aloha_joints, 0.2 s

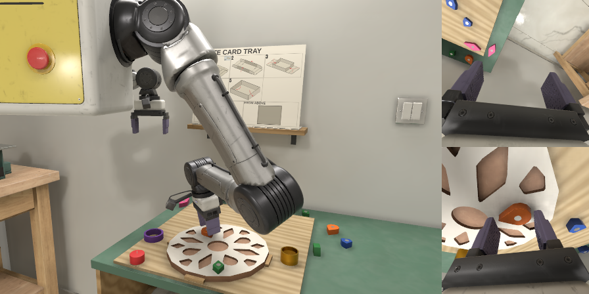R joints -18 34 -20 121 14 -91 95, 268 -300 903, 8 -15 -98, 89 45 0, 56. L joints 73 7 -82 97 74 -98 88, 442 -76 1166, 0 0 -100, 0 100 0, 94. Torso joints 550. Base. Camera -552 -378 1290, 98 6 -18, 6 -100 1
[1.277, 0.115, -1.430, 1.690, 1.291, -1.706, 1.535, 1.00, -0.308, 0.599, -0.349, 2.118, 0.239, -1.593, 1.660, 0.60, 0.550, 0.000, 0.000, 0.000]

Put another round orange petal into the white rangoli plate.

[1.278, 0.116, -1.430, 1.689, 1.291, -1.706, 1.534, 1.00, -0.239, 0.608, -0.352, 2.133, 0.282, -1.651, 1.611, 0.60, 0.550, 0.000, 0.000, 0.000]
